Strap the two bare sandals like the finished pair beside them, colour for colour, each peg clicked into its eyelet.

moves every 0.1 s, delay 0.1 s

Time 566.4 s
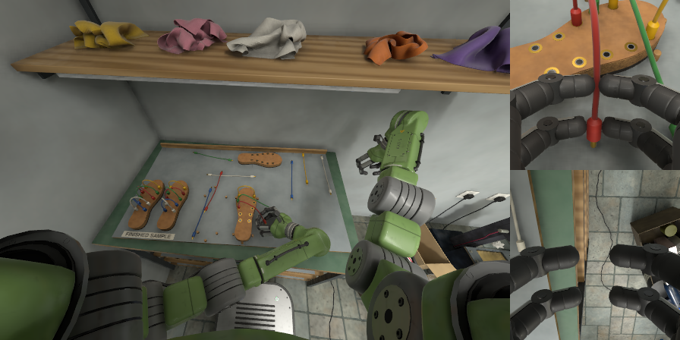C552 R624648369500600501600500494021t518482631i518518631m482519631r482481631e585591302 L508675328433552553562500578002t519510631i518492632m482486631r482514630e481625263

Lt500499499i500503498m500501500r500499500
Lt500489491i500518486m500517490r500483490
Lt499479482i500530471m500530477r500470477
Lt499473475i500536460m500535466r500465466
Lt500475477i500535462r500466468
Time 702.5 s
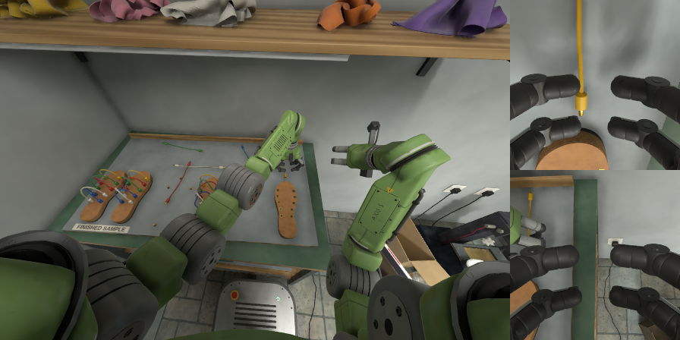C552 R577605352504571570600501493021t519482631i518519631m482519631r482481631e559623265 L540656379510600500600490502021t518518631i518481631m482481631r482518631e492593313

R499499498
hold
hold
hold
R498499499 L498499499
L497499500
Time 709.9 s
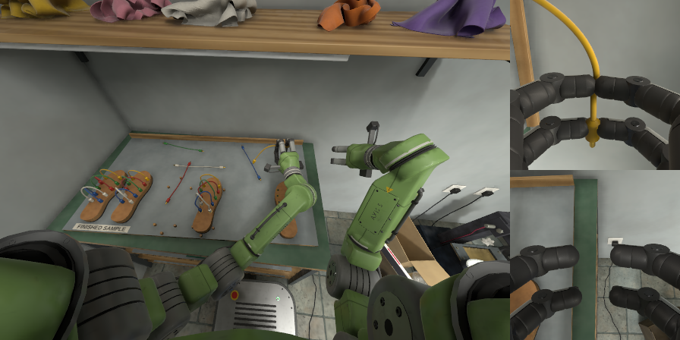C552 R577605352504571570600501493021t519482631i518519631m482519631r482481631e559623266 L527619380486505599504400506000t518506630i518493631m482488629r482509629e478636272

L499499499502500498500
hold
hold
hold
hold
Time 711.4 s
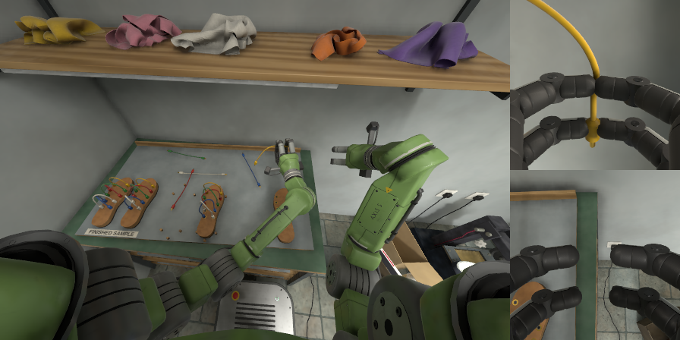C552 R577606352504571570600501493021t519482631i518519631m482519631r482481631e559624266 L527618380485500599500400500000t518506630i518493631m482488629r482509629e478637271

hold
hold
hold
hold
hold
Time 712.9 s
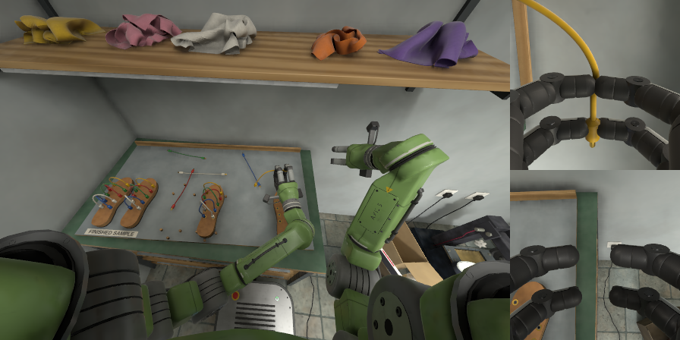C552 R577605352504571570600501493021t519482631i518519631m482519631r482481631e559623266 L526633358485500599501400500000t518506630i518493631m482488629r482509629e469642260

L506523480496500521500
R499499499 L511522491495500531500
L515521499494501538500
R499499499 L519522502492502542500
L520523502492502543500
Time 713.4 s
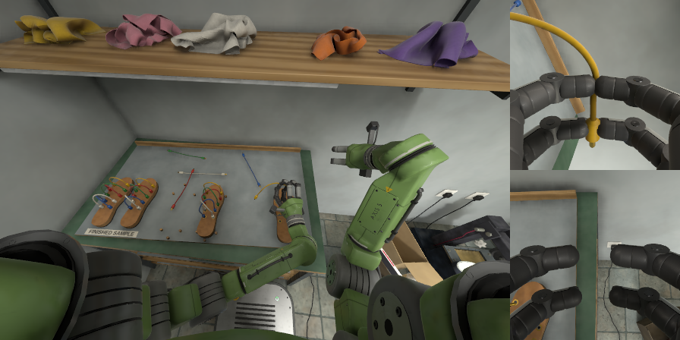C552 R577605352504571570600501493021t519482631i518519631m482519631r482481631e559623266 L531645351486501599548413507000t518506630i518493631m482488629r482509629e469643258

L519523502492502542500
L518523503493502539500
L514521504494501533500
L510519503495501528500
L506515502496500526500
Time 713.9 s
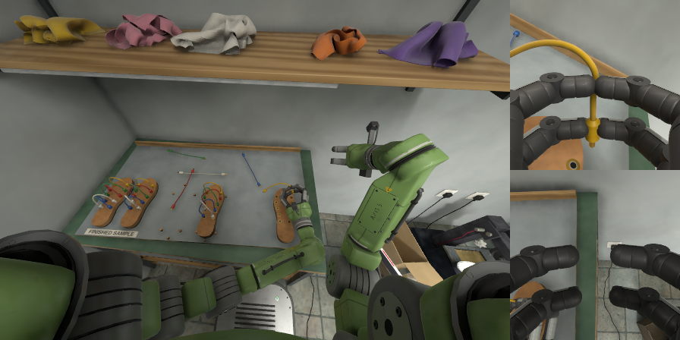C552 R577605352504571570600501493021t519482631i518519631m482519631r482481631e559623266 L541657353486504599592464514000t518506630i518493631m482488629r482509629e478640262

L505511501497500525500
L503506500498500520500
L501504499498501514500
L500502499499501508500
hold
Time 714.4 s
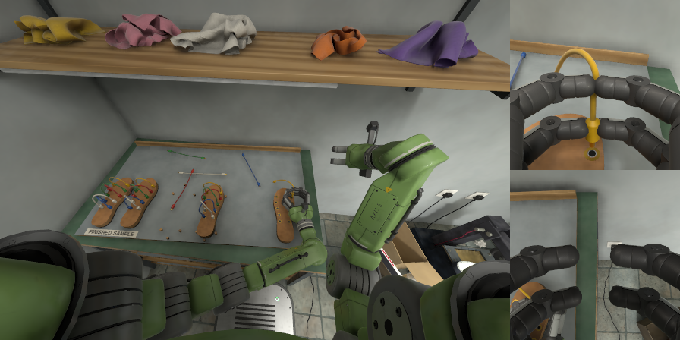C552 R577605352504571570600501493021t519482631i518519631m482519631r482481631e559623266 L543662354486503599599499514000t518506630i518493631m482488629r482509629e483638264

hold
hold
hold
hold
hold
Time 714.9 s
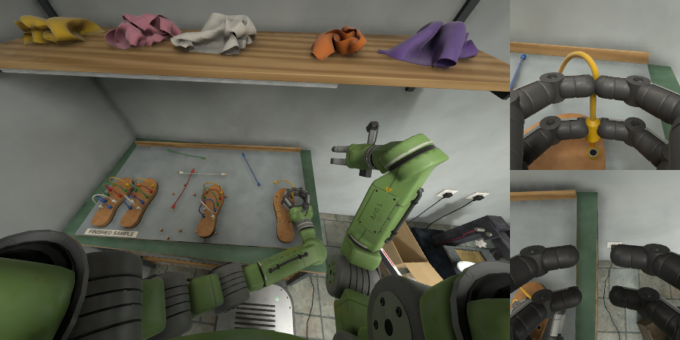C552 R577605352504571570600501493021t519482631i518519631m482519631r482481631e559623266 L543662354486503599599500514000t518506630i518493631m482488629r482509629e483638264

hold
hold
hold
hold
L499501500
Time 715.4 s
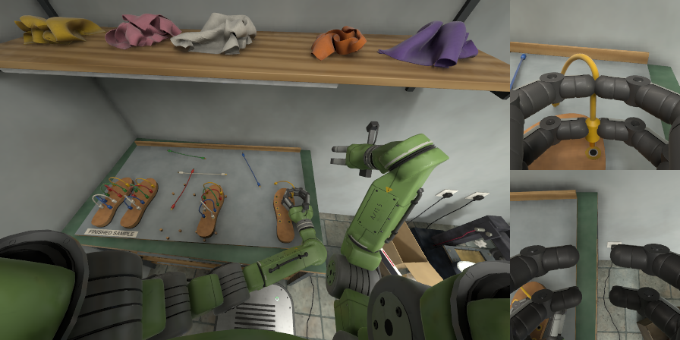C552 R577605352504571570600501493021t519482631i518519631m482519631r482481631e559623266 L543662354486503599599500514000t518506630i518493631m482488629r482509629e483638264

L499503500499499500500
L500505500
L500507500
L500509500
L499511499
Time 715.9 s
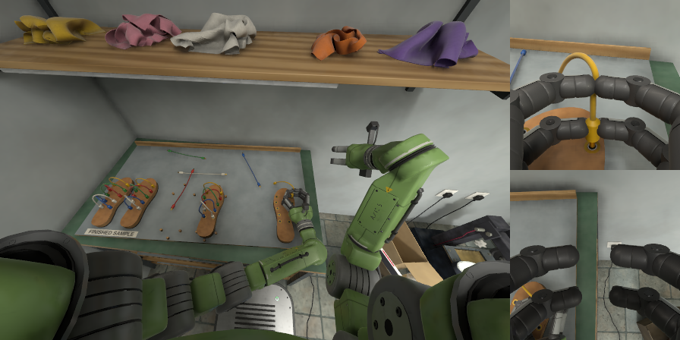C552 R577605352504571570600501493021t519482631i518519631m482519631r482481631e559623266 L543665354485504599599500515000t518506630i518493631m482488629r482509629e485638264

L498513499
L498513500
L498513500
L499511500
L498511500
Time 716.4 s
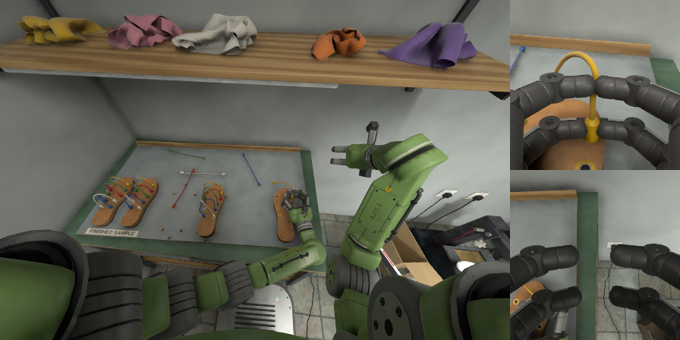C551 R577605353504571570600501493021t519482631i518519631m482519631r482481631e560624267 L544667355485503599599500515000t518506630i518493631m482488629r482508629e487638266

hold
hold
L498505500t500475477i500536462m500535468
L498500500t500482484i500529474m500529478r500474478
L498499500t500498495i500508492m500511494r500492494
Lt501511500i500491499m500495501r500508501
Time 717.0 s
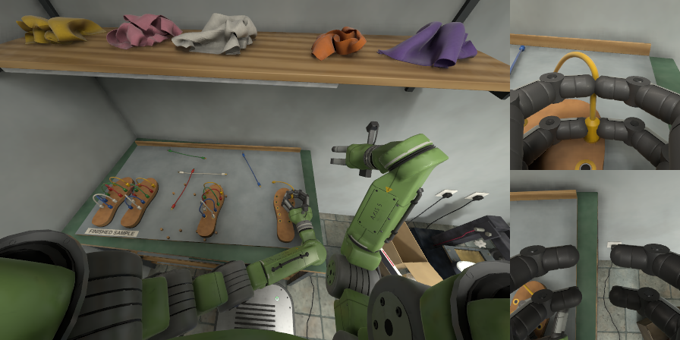C552 R577605353504571570600501493021t519482631i518519631m482519631r482481631e559623267 L543667355485504599599501515000t518506631i518493631m482488629r482509629e486638265

Lt501512500i500487499m500493501r500510501
Lt501513502i500486501m500491502r500511502
Lt500506501i500491501m500494501r500507501
Lt500501500i500498500m500498500r500502500
L499498498i500501500m500501500
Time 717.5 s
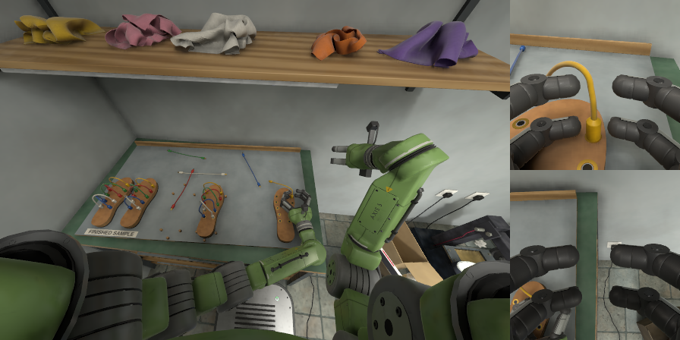C552 R577605352504571570600501493021t519482631i518519631m482519631r482481631e559623266 L543667354485504599599501515024t519520631i518480630m482481631r482519631e486638265

L500498495
L500497491t500499500r500499500
L501492484
L502486478
L500478477
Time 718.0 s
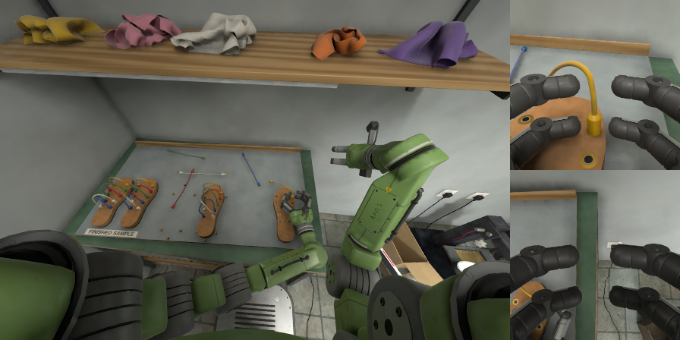C552 R577605352504571570600501493021t519482631i518519631m482519631r482481631e559623266 L543665351485504599599500515022t519519631i518481630m482482630r482519630e484638263

R498500499500501500500 L495470480501500499500
R497502501498504502500 L483466489503499498500
R494506505496509505500 L469465500504499497500
R489514511492517509500 L457469509504499497500
R483522517489525513500 L449473515504499496500
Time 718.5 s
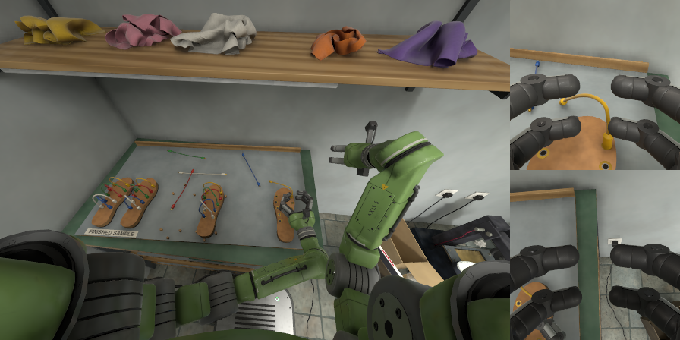C552 R576607354506573568599504487021t519482631i518519631m482519631r482481631e558623268 L538651344485502599599498515021t519518631i518481630m482482630r482519630e474640258

R480527520488529514500 L445478518503498496500
R478529522489531513500 L443481520502498496500
R476531523489532512500 L441484520501498497500
R473532523490533510500 L441487520500498497500
R471535524490534509500 L441490521497498496500
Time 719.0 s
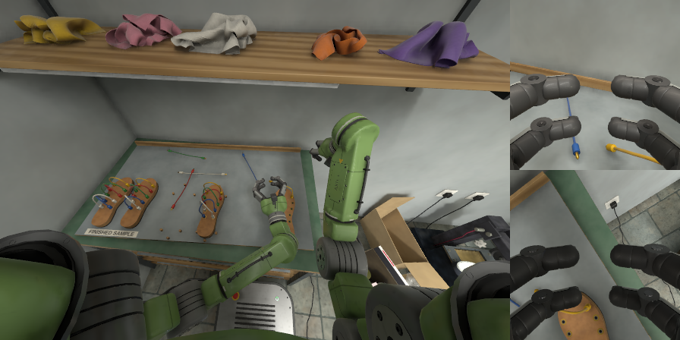C552 R567621363516588545577517439021t519482631i518519631m482519631r482481631e554619279 L511640353483500599598491517021t519518631i518481630m482482630r482519630e455641252

R469537525491536507500 L441492522495497496500
R469537524492537505500 L443494522494497496500
R470537522492536503500 L446496522493497497500
R473536520493535502500 L446498522491497497500
R474536519494534500500 L444499524491497497500
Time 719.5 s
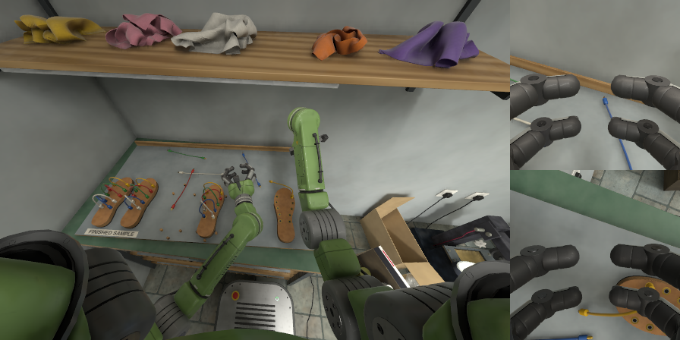C552 R552641375526595515523509403021t519482631i518519631m482519631r482481631e545614297 L481636365480511597597486522021t519518631i518481630m482482630r482519630e447638243

R475536517495534498500 L443501525490497497500
R477534515495533497500 L443503525490497497500
R484525510497526497500 L444504525490498498500
R491515505499516498500 L445507526490498498500
R496507501500507499500 L446508527489498499500
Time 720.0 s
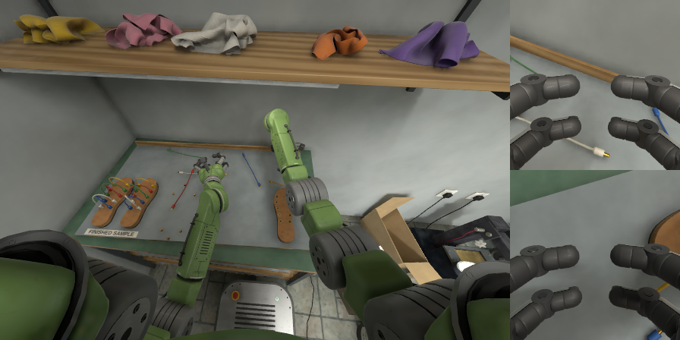C552 R541658383532594488466499406021t519482631i518519631m482519631r482481631e537606315 L452638378477528593595486528021t519518631i518481630m482482630r482519630e452635245

L447510527489498500500
L448513529488498500500
L450517531487498501500
R501499499500500501500 L453520532487498502500
L458522530487498503500
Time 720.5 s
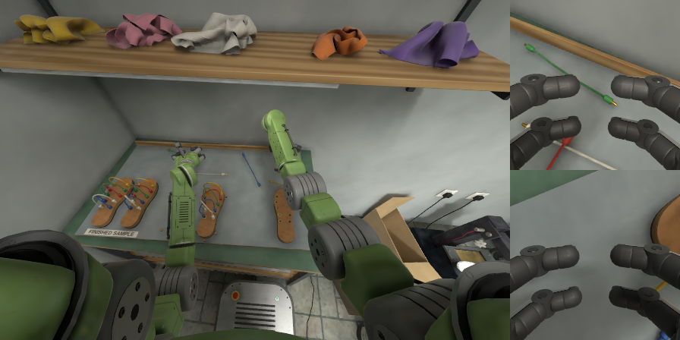C552 R539660384532594486460500408021t519482631i518519631m482519631r482481631e536604317 L424644393474546585594491534021t519518631i518481630m482482630r482519630e451631265

L469518523490499502500
L481512514493499502500
L492506506
hold
L501500499499500500500
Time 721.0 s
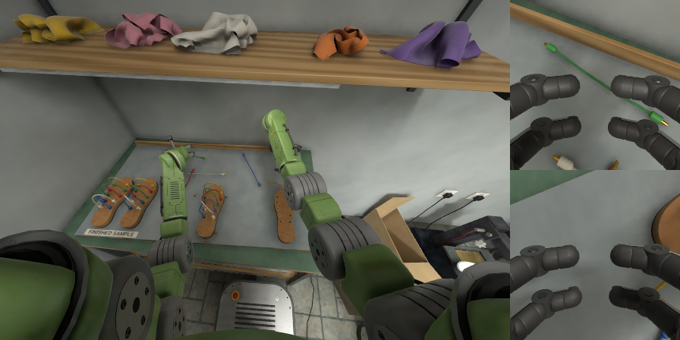C552 R540660383531594486460499408021t519482631i518519631m482519631r482481631e537604316 L409653403470557577593499536021t519518631i518481630m482482630r482519630e446627280

hold
hold
hold
hold
L502499499
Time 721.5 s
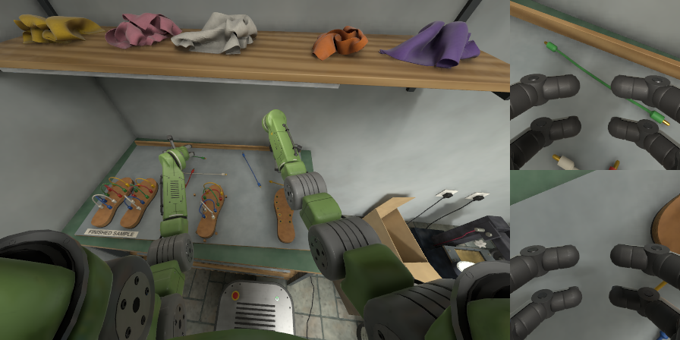C552 R540660383531594485460499408021t519482631i518519631m482519631r482481631e536604316 L409653403470558576593500536021t519518631i518481630m482482630r482519630e446627280

R502499497 L504498498
hold
R502499497 L502499499
hold
hold
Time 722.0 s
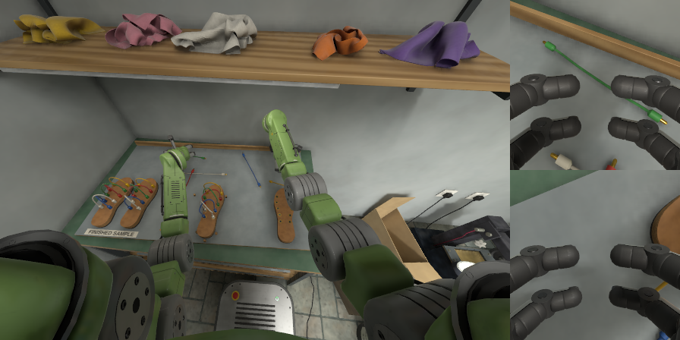C552 R540660383531594485460499408021t519482631i518519631m482519631r482481631e536604316 L410653403470557576593500536021t519518631i518481630m482482630r482519630e446627280

R501504499
R501511499
R501520498
R501525498501500500500
R498527497502499499500
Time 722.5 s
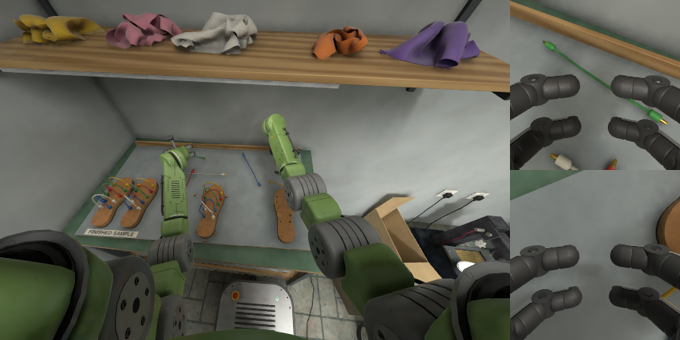C552 R540666383531594485460499408021t519482631i518519631m482519631r482481631e537605316 L410653403470557576593500536021t519518631i518481630m482482630r482519630e446627280

R494524494502498498500
R488516490501497497500
R482507487501495497500
R479501485502492496500
R479499484502490496500
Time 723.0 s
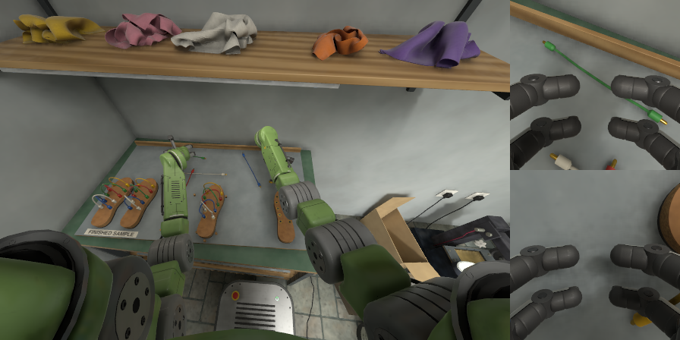C552 R534675380536593489466503406021t519482631i518519631m482519631r482481631e533610313 L410653403470558576593500536021t519518631i518481630m482482630r482519630e446627280

R480498484501489495500
R480498483501488495500
R481499481501488496500
R482499479502489497500
R485499477502490497500
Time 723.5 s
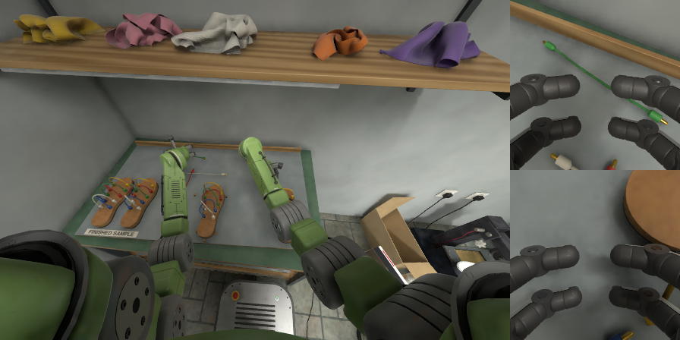C552 R524674372544590500486507401021t519482631i518519631m482519631r482481631e527620302 L410653403470558576593500536021t519518631i518481630m482482630r482519630e446627280

R487499476501490497500
R489500477500491498500
R491500479500493499500
R494500483499495499500
R496499488499497499500
